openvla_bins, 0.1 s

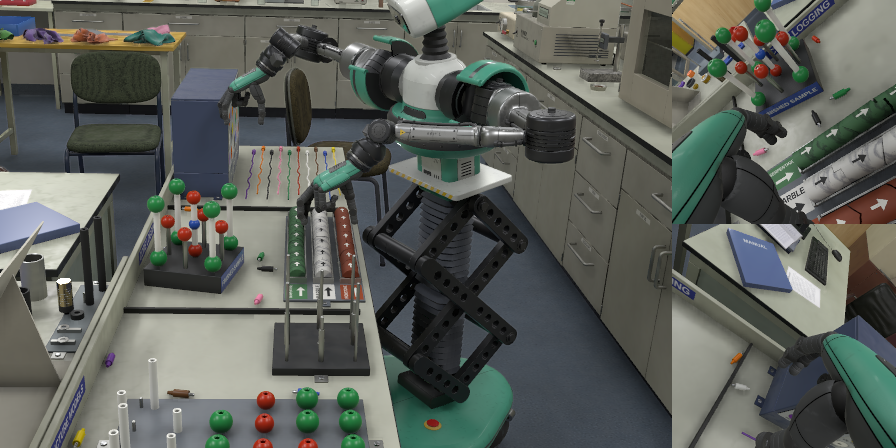R -238 -269 2149, -3 94 35, -100 -2 -5, 71, tips 15 4 124, 24 89 125, 6 90 125, -10 40 66, -21 39 60. L -14 -13 1775, -3 93 35, 100 1 5, 91, tips 15 6 124, 24 -100 126, 7 -100 125, -10 -40 66, -22 -39 60. Base. Camera 1562, 3 -93 -36

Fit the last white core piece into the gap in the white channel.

done
